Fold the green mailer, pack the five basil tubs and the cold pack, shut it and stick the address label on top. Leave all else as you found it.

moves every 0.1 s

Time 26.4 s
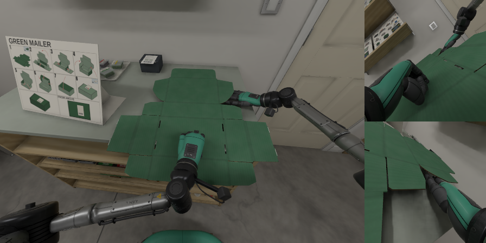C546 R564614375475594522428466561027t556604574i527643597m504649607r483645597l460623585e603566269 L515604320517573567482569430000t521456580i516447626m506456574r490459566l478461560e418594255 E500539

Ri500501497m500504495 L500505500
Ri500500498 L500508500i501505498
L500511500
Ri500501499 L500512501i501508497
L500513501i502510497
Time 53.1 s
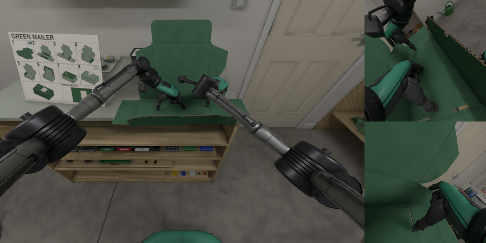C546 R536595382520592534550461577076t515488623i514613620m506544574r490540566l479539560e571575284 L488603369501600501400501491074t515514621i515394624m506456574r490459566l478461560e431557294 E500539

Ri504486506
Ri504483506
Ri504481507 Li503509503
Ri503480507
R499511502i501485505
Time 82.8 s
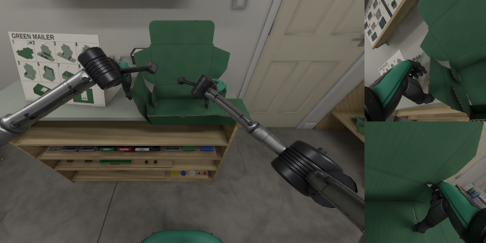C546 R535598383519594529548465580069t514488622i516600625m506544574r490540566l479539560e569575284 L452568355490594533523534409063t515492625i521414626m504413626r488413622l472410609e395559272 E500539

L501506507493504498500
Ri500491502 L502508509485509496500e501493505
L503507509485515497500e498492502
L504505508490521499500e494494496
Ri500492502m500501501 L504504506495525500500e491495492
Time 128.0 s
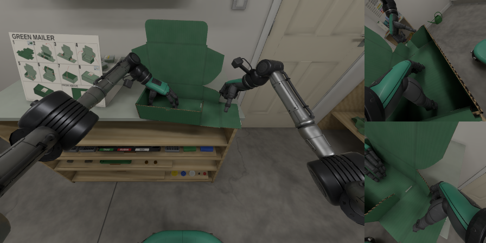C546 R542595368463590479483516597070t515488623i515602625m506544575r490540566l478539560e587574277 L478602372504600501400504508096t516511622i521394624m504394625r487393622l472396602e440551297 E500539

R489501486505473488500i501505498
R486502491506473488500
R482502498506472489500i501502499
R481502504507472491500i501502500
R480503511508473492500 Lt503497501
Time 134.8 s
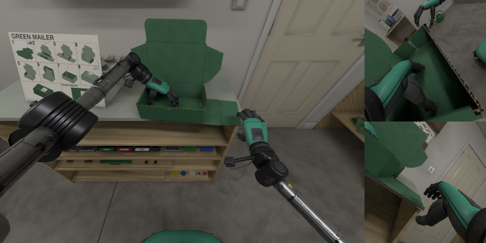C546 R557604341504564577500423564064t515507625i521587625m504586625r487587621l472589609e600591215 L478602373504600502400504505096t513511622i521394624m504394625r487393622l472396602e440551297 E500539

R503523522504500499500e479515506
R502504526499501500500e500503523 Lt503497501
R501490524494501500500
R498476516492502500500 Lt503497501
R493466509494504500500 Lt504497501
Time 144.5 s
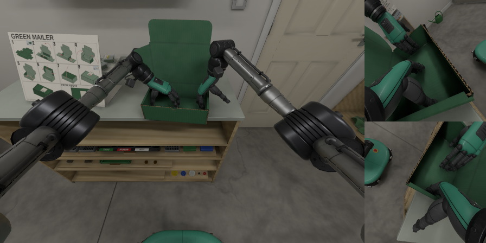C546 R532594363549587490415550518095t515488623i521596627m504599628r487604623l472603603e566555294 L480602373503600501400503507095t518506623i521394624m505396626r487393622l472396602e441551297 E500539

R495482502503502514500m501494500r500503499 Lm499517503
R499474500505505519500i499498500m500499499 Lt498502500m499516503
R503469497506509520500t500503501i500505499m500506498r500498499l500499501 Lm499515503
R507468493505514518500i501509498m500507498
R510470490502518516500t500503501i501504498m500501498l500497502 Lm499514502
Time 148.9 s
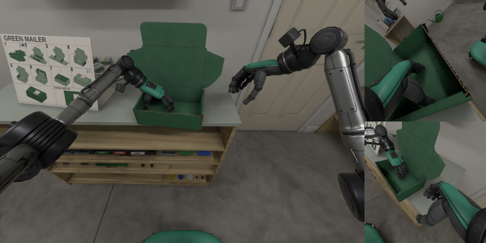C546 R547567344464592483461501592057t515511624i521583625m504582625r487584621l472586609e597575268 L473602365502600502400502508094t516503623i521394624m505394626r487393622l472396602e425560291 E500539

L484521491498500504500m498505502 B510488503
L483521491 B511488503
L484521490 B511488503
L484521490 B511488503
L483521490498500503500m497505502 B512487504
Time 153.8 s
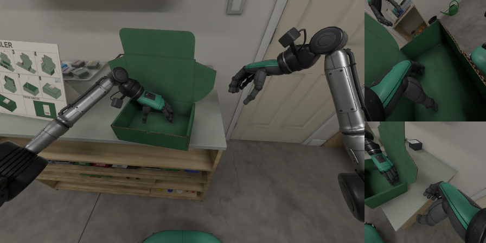C546 R547567344464592483461502592057t515511624i521583625m504582625r487584621l472586609e598575268 L477602348503600502400503497096t515512623i521394624m501406626r487393622l472396602e411569279 E500539

L526514506498496504500m497468495
L522513504498497504500m498478495
L515511503499498504500m500492498
L509511501t501494502m504511503l498499500
L505511500499499503500m505516505
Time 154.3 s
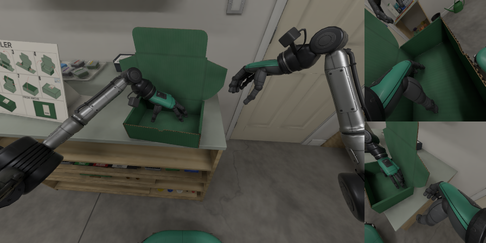C546 R547567344464592483461502592057t515511624i521583625m504582625r487584621l472586609e598575268 L485603350502600501400502493096t514516621i521394624m500377622r487393622l473396602e416569282 E500539

Lt501493503m504516504
Lt502492503m503515503
Lm503516503l498499500
L500511499t502491503i500498499m502517503l497499500
L500508498t502491503i500497499m502518504l497498499
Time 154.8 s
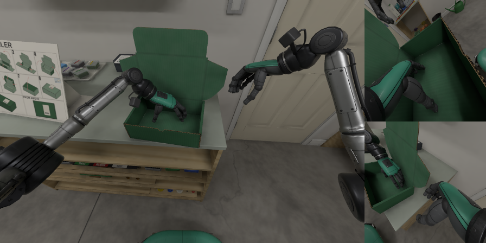C546 R547567344464592483461502592057t515511624i521583625m504582625r487584621l472586609e598575268 L486603350502600501400502492096t515515622i521397625m503386623r487393622l473397603e417570282 E500539

L500504497t502491503m502518504
L504500495501501503500i500495498m502518503l497497498
L510498493504502503500m502517503
L517498490507504502500i500499500
L522498489508505502500t499504499i500499500m501504501l501501501
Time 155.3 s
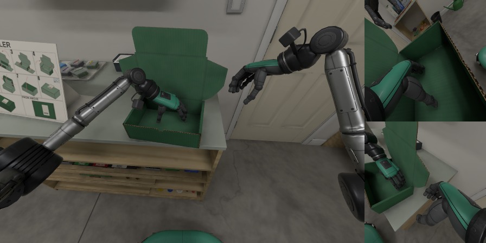C546 R547567344464592483461502592057t515511624i521583625m504582625r487584621l472586609e598575267 L490602347500600507400501495091t516506625i521395624m505406627r487393622l470394601e416570281 E500539

L524499491508505501500t499506498m500498500l502502502
L522500495506504500500m499491499l502501501
L518501499504502500500m499489499
L514501503m499491499
L513501506500498500500
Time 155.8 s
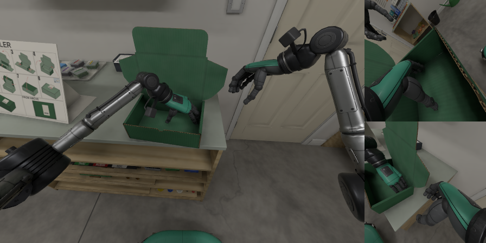C546 R547567344464592483461502592057t515511624i521583625m504582625r487584621l472586609e598575267 L500602345500599516400500500096t515512623i521395624m504396626r487393622l472396602e420571282 E500539

L514501507500497500500
L514500508500496500500m500499500
L514500509500495500500m500498499
L515501510501494500500
L515501509501494500500
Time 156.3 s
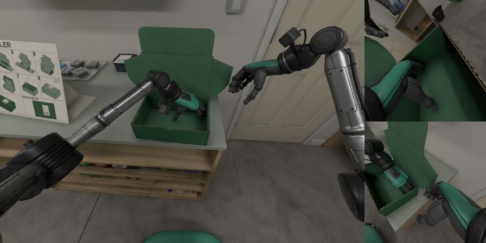C546 R547567344464592483461502592057t515511624i521583625m504582625r487584621l472586609e598575267 L508602350499599516400500492096t515512623i521395624m504394625r487393622l472396602e427570285 E500539

L515500509501494500500
L513500509500494500500m500499500
L508500505500495500500
L502500501501497500500
L497499497
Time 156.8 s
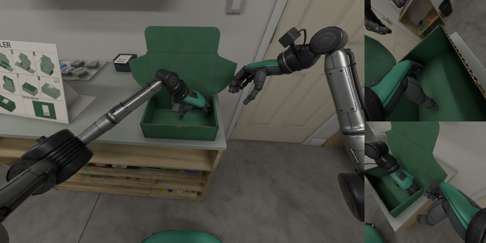C546 R547567344464592483461502592057t515511624i521583625m504582625r487584621l472586609e598575267 L513602353497599516401500483096t515512623i521395624m504393625r487393622l472396602e432570287 E500539

L494499495500499500500
L495499496
hold
hold
Lm500501500
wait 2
L500499499
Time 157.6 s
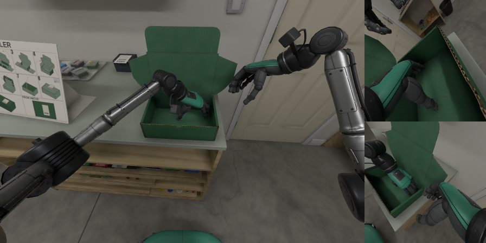C546 R547567344464592483461502592057t515511624i521583625m504582625r487584621l472586609e598575267 L511602352497599516402500483096t515512623i521395624m504394625r487393622l472396602e430570286 E500539

L500498498
L500497497
hold
L499499499
hold
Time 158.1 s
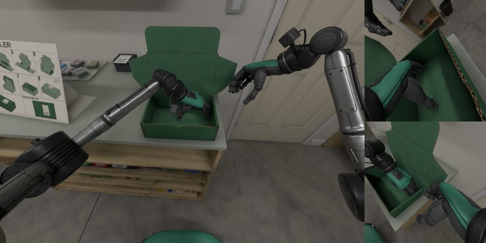C546 R547567344464592483461502592057t515511624i521583625m504582625r487584621l472586609e598575267 L511601351497599516402500483096t515512623i521395624m504394625r487393622l472396602e429570286 E500539

L500500499
hold
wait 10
L491499499498502500500
L481498497496504499500
L469498495494505499500
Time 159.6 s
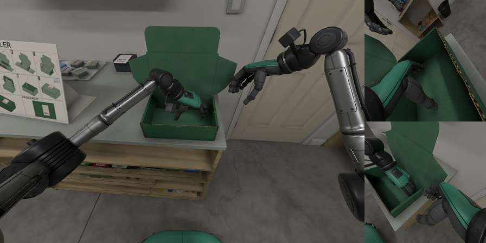C546 R547567344464592483461502592057t515511624i521583625m504582625r487584621l472586609e598575267 L507601350498599514401500485096t515512623i521395624m504394625r487393622l472396602e427570285 E500539

L461498493492506499500
L459499493492507499500
L462500493492507499500
L473504495494505500500e487496497
L485507497496503500500
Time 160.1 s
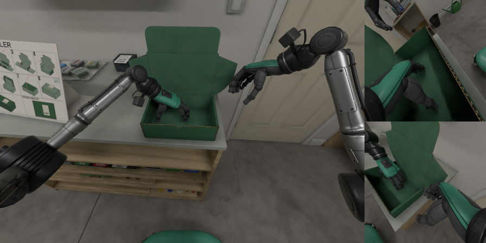C546 R547567344464592483461502592057t515511624i521583625m504582625r487584621l472586609e598575267 L489601347500600502400500496096t515512623i521395624m504394625r487393622l472396602e417569282 E500539

L494508499
L498506500
L499506500m500500501
hold
Lm500501501
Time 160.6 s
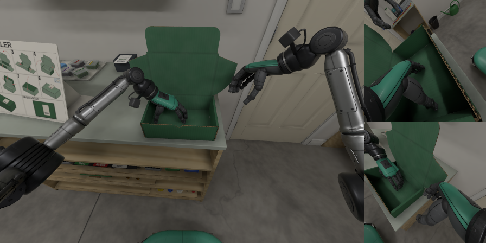C546 R547567344464592483461502592057t515511624i521583625m504582625r487584621l472586609e598575268 L488603347502600501400502497096t515512623i521395624m504393625r487393622l472396602e417570282 E500539

hold
hold
L500508499m499502501
L500511499m499502502
L500513499
L499514500
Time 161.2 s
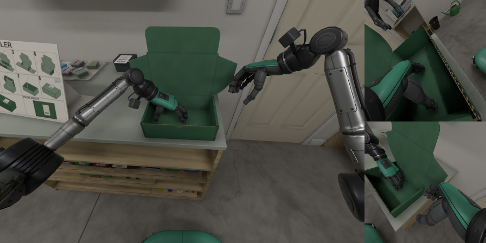C546 R547567344464592483461502592057t515511624i521583625m504582625r487584621l472586609e598575268 L488603347503600502400503497096t515513623i521395624m504393625r487393622l472396602e416570282 E500539

L499516500
hold
L499517500
Lt500498500
hold
hold
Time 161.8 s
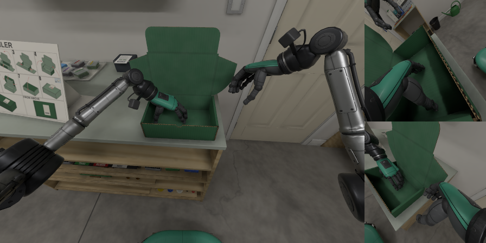C546 R547567344464592483461502592057t515511624i521583625m504582625r487584621l472586609e598575268 L488603347504600502400504498096t515514622i521395624m504393625r487393622l472396602e416570282 E500539

Lt500497501
L500518500m499502503
Lt500496501
Ri500499500r500499500l500499500 Lt500494502
R502502504500502503500
R504503505499505508500t500501500m500499500 Lt500493502
R506505506499508514500r500499500 Lt499494501
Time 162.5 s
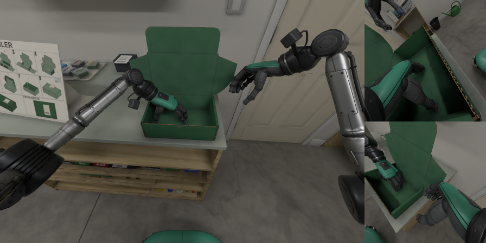C546 R548567344459590484464500593056t515511624i521582626m504582625r487583621l472585609e598576267 L488603347504600502400504498096t515513622i521395624m505394625r487393622l472396602e417571282 E500539

R508506508499511519500 Lt499495501m498501502
R509508509499513522500t500503500i500499500r500499500l500499500
R509508509499514523500t500501500m500499500 Lm498502502
R509509509499514524500t500503500i500499500r500499500l500499500 L500518500
R509509508499514524500t500501500i500499500
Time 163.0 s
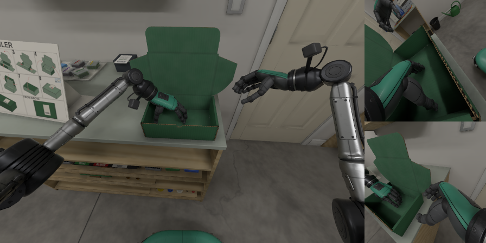C546 R551569348426567496488492599053t515513624i521581626m504581625r487582621l472584609e594588256 L488603347504600502400504498096t515513622i521395624m504393625r487393622l472396602e416571282 E500539

R508509511499513522500t500500501
R507510515499512519500t500499500
R504511526499508514500 L500518500
R502513539499504507500
R498512548500502502500
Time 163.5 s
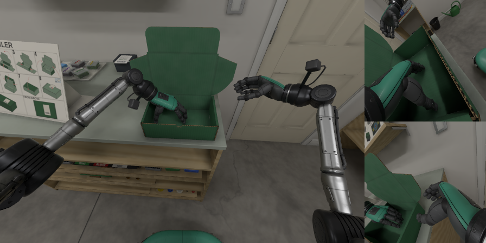C546 R553573359410542509507493599053t515513624i521581626m504581625r487582621l472583609e586593255 L488603347504600502400504498096t515512622i521395624m504393625r487393622l472396602e416571282 E500539

R494511550500501500500
R489509546 Lm498503502
R484507540 Lm498503501
R481504524
R481501505500502499500
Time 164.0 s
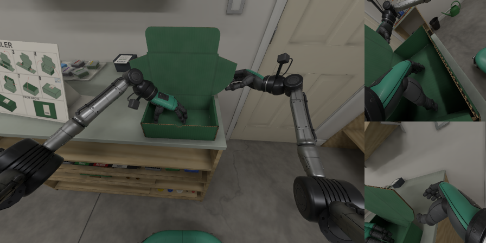C546 R546576378410541510507493599053t515513624i521581626m504581625r487582621l472583609e580586270 L488603347504600502400504498096t515513622i521395624m504393625r487393622l472396602e416570282 E500539

R486496489500504500500
R492491479500506500500
R494486476500508500500
R490481477500508500500t504498501
R484482480499508500500t504497501 Lm499503503
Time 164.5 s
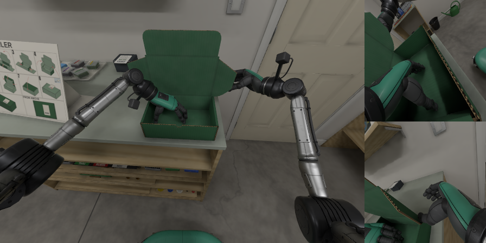C546 R541570368411542520519492598048t513517624i521581626m504581625r487582621l472583609e580593259 L488603347504600502400504498096t515513622i521395624m504393624r487393622l472396602e416570282 E500539

R477485485499509500500t505494501e488510488
R477490491499507500500t505492501e486508493
R483493496500504500500t506491501
R499496502500499500500t505492500
R518497508499494500500
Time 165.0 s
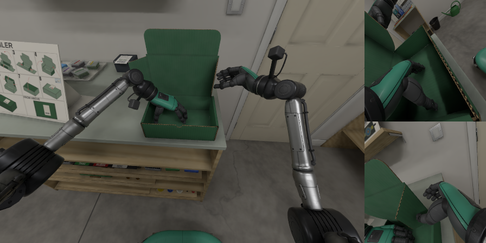C546 R534565363414542528528492596054t516511625i521581626m504581625r487582621l472583609e577596257 L488603347504600502400504498096t515512622i521395624m504393625r487393622l472396602e417571282 E500539

R534497509499492497500
R543497506499491494500t501497500i500502500m500502500r500502500l500502500
R539498498500489489500t499497500i500504500m500504500r500504500l500504500
R530500489500486483500t497501500i500502500m500502500r500502500l500502500
R514503478500484479500t497497500i500506500m500507500r500506500l501503500
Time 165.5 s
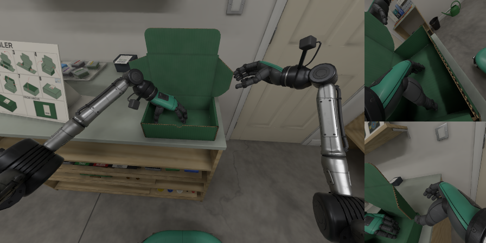C546 R552563362418555512508490599062t517507625i521584626m504584625r487584621l472587609e590587261 L488603347504600502400504498096t515512622i521395624m504393625r487393622l472396602e416571282 E500539

R497504468500483479500t498500500i500502500m500503500r500502500l501504499
R486505463501482479500t499495500i500507500m500507500r500507500 Lm498504503
R483506461501482479500t499492500i500509500m500509500r500509500l500507497
R484506466500485481500l500505498
R488505474500488486500
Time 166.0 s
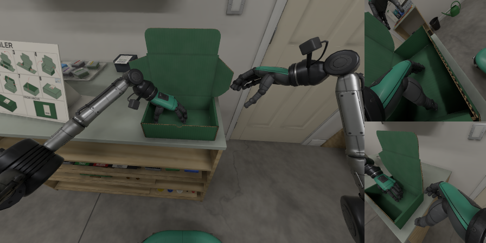C546 R548566342443582493475491596080t515500625i521594626m504595626r487595622l473594607e599583258 L488603347504600502400504498096t515512622i521395624m504393626r487393622l472396602e416571282 E500539

R493504485500492491500l500501500 Lm499504502
R497503495
Rl500501500
Rl500502499 Lt500495501
hold
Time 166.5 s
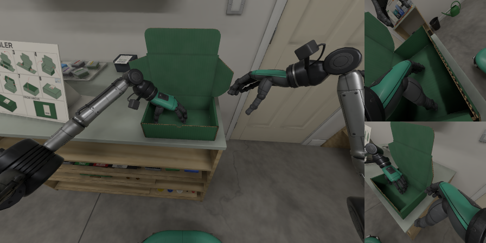C546 R546567337451586490467492594083t514498625i521595626m504596626r487596622l473596607e600582258 L488603347504600502400504498096t515512622i521395624m504393626r487393622l472396602e416571282 E500539

hold
Lm499504502
Rl499502499
hold
Lm499505502
hold
L501514500
L501509500m499506502
L501499497497500505500t501497500m499506501
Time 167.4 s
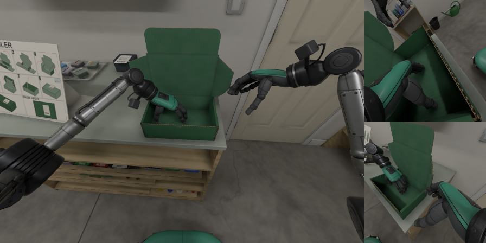C546 R546567337451586490468493594083t514498625i521595626m504596626r487596622l473594607e600582257 L488603347503600501400503498096t515509623i521395624m504394626r487393622l472396602e416570281 E500539

L500487493m499505501
L499473487498500505500t500502500
Rt501499500i500501500m500501500r500501500 L498461482498499504500t500504500m501498499
L497456481498499503500m501496499
R499500499500499499500t500498500i500502500m500502500r500502500l499505498 L497454485499499502500t500502500m501496499
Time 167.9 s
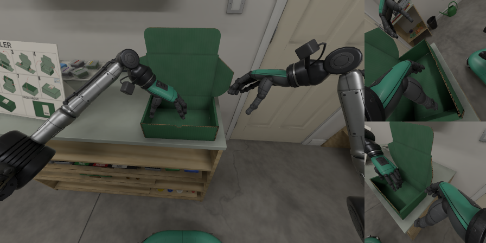C546 R546567337451586490467493594084t515497625i521596626m504597626r487597622l473594607e600582257 L486586339496600498400496497096t516512623i521395624m504395626r487393622l472396602e414566283 E500539

R495502499502495496500t500497500i500503500m500503500r500503500l499506498 L489460490500494501500
R490503497504489492500t500498500i500502500m500502500r500502500 L478470494500488500500
R485503495507484488500t500496500i500504500m500504500r500504500l500504498 L467481496500482500500
R482503493508481486500t500498500i500502500m500502500r500502500l500503499e496494514 L461488497500478500500
R481504493509479485500t500496499i500504499m500506500r500505500l500505497e494494515 L459491498501477501500e466493476
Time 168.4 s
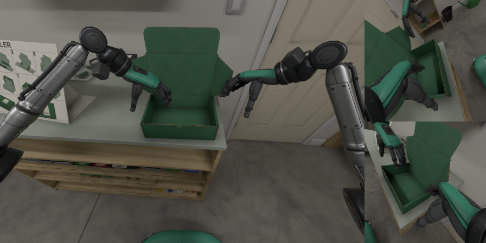C546 R540569334471595489444492582094t515492624i521601626m504601626r487601622l472600605e600579261 L472573335496600498405496469096t515512623i521395624m504394625r487393622l472396602e402561277 E500539

R481504493509478484500t500498500i500501500m500503500r500503500l500502499 L458491499501477501500
R481504493509479484500t500496499i500504499m500505500r500505500l500504498 L459491499501477501500
R480505493508479485500i500503499 L460492498500477501500
R472507496507478489500 L469493498500482500500
R463508501504476493500 L480495499500488500500
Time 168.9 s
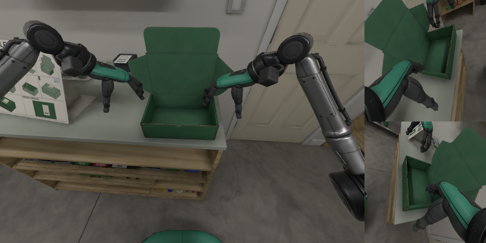C546 R529572332498600499415499552096t515488623i521604625m504606626r487607622l472604602e596575269 L453569335497600498423496436096t515512623i521395624m504394625r487393622l472396602e388557265 E500539

R454511506502475497500 L490498500
R449512510501474500500 L496500501500498501500
R453511509500478501500
R464507507500483501500
R479504503500490501500
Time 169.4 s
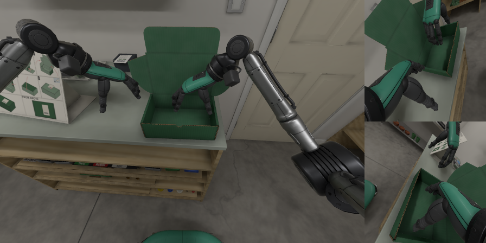C546 R507577335501600499401501516096t515488623i521604625m504606626r487607622l472604602e580573281 L451569335496600498426495433096t515512623i521395624m504394625r487393622l472396602e387556263 E500539

R492502501
hold
hold
hold
hold
R500499499
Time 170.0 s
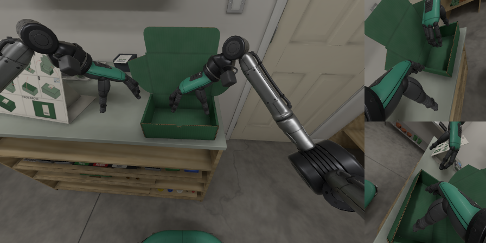C546 R506578336500600499401500515096t515488623i521604625m504606626r487607622l472604602e578573282 L451569335496600498425495434096t515512623i521395624m504394625r487393622l472396602e387556263 E500539

R501498498
R501498498
hold
hold
hold
R500509501
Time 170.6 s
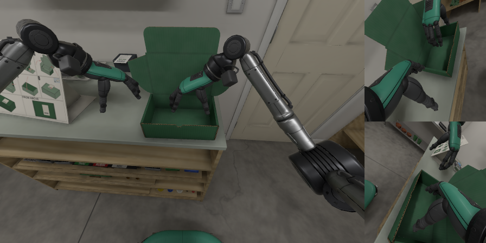C546 R506577335500600499401500515096t515488623i521604625m504606626r487607622l472604602e578573282 L451569335496600498425495434096t515512623i521395624m504394625r487393622l472396602e387556263 E500539

R500520502
R500532504501499500500
R500540506
R500542505
R500538504
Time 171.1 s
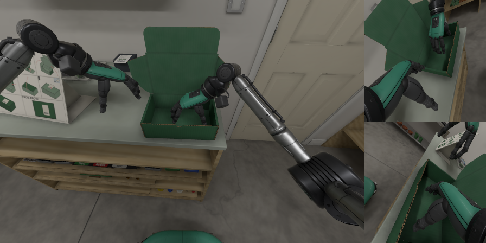C546 R506595338500600500401500514096t515488623i521604625m504606626r487607622l472604602e579578277 L451569335496600498425495434096t515512623i521395624m504394625r487393622l472396602e387556263 E500539

R500529503
R500520501
R500512500
R500508500
R500508500 L500500500
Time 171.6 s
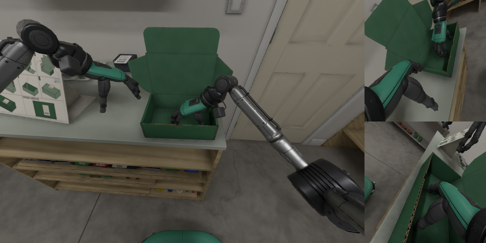C546 R505603339498600501401498514096t515488623i521604625m504606625r487607622l472604602e579581275 L451569335496600498425495434096t515512623i521395624m504394625r487393622l472396602e387556263 E500539

R500507500499499498500
hold
hold
R500507499m499500501
R500510499
R500512499
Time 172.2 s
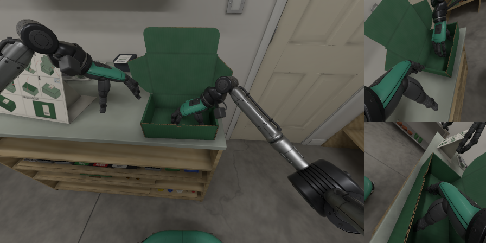C546 R505603339497600502401497514096t515488623i521604625m504606625r487607622l472604602e579581275 L451569335496600498425495434096t515512623i521395624m504394625r487393622l472396602e387556263 E500539

R501513500m499501501
R501514500t501500500
R501515500
R501516499
Rm499502502
R501516500
hold
Rt501502500
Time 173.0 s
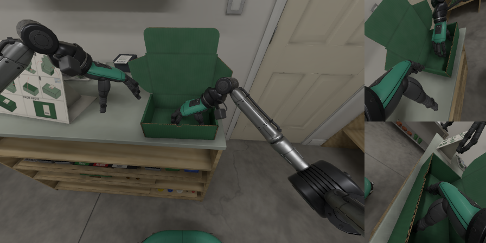C546 R505603340496600503401496513096t515487623i521604625m504606624r487607622l472604602e579582275 L451569335496600498425495434096t515512623i521395624m504394625r487393622l472396602e387556264 E500539

Rm499502502
Rt501502501
Rm499502503
R500517499t501503501
Rm499503502
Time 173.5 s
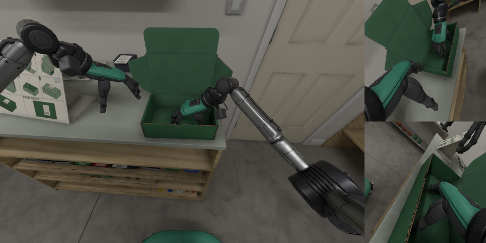C546 R505603340496600503401495513096t515487623i521604625m504606625r487607622l472604602e579582275 L451569335496600498425495434096t515512623i521395624m504394625r487393622l472396602e387556264 E500539

Lt500499500i500501500m500501500l500501500
L498500504498498498500t500498501i500502501r500503500l500501501
Rt501503501 L496498506495495495500t500492502i500504501m500503500r500505500l500503502
Rt501504501 L495495510491491491500t500496501i500501500m500504500
Rt501505501 L493493513487486487500t500491502m500502500r500505499l500503502
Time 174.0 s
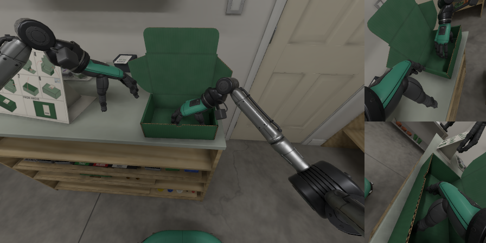C546 R505603340496600503401495513096t515487622i521604625m504606626r487607622l472604602e579582275 L451567336503600491430496429093t516507624i521400626m504397625r488398622l472399604e387556265 E500539

L492492514485484485500t499498500i500501500m500502500r500501499l500502501
Rt502505501m499503501 L491492513485484484500t500497500r500504500l500503502
Rm499503501 L491492513485483484500t500488502i500507502m500505501r500504500
L491493513484483485500t500500499i500502500m500503500r500503500l500501500
L491494513484484485500t500499499i501502499m500505500r500504500l500502501
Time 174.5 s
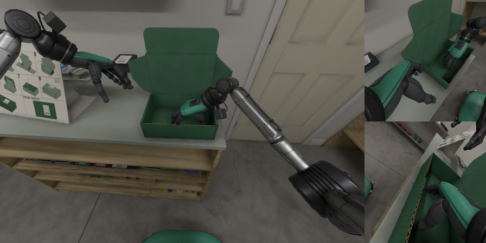C546 R505603340496600503401496513096t515488623i521604625m504607625r487607622l472604602e579582275 L448562341536589471452490413079t515497626i520404627m504401626r488404621l473404607e389557267 E500539

L491493514485484485500m500504499r500504500l500502501
L491494513485483485500t500498499i500502499m500505500r500505500l499503501
L491494512485483485500t500496500i500505500m500505500r500504500
Rm498502501 L491494512485484485500t500494500i500506500m500505500r500505500l500503501e498500497
L492493512485484485500i500506500m500505500r500504500l500503501
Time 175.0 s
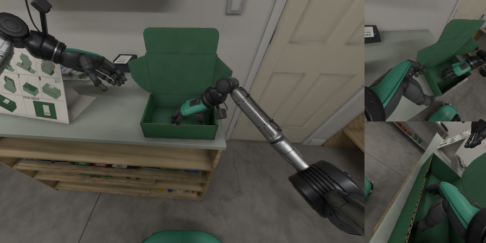C546 R505603340496600503401496513096t515489623i521604625m504607625r487607622l472604602e579582275 L445557345564568465473477407075t515497624i521407625m504408625r488409621l472408608e389557267 E500539

Rm498501501 L492493512485483485500t500495500i500505500m500505500r500505500l500504501
L492494511485483485500t500496500i500505500m500505500r500504500l500504501
L492495511485484485500t500496500i500505500m500505500r500504500l500504500
R499517500 L493495511484484485500t500495500i500503500m500501500l500502500
L496495511482485488500t500485499i500508500m500504500
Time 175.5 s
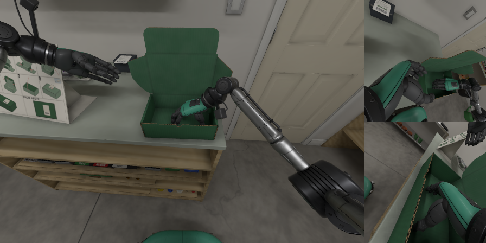C546 R505603340497600503401496513096t515488623i521604625m504607625r487607622l472604602e579582275 L443551351590534475492454411059t515490624i521416625m504415625r488416621l473415609e388559264 E500539

Rm499501502 L500495511480486492500t500496500i500502500m500501500
L505495512478488496500t500503500i500499500m500502500
L508496512476489498500i500497500
L508495512475490498500
Rm498500502 L508496511475490498500
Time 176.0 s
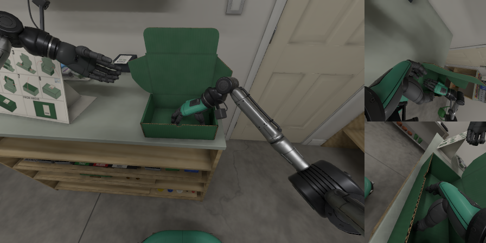C546 R505603340496600503401496513096t516488623i521604625m504607625r487607622l472604602e579582275 L445547356597518485504423436056t515489624i521417625m504417625r488416621l473414609e391555270 E500539

L508496511475490499500
L508496511475490499500
Rt501504500 L508495512475489498500
L508495512475489498500
L508495511475490498500
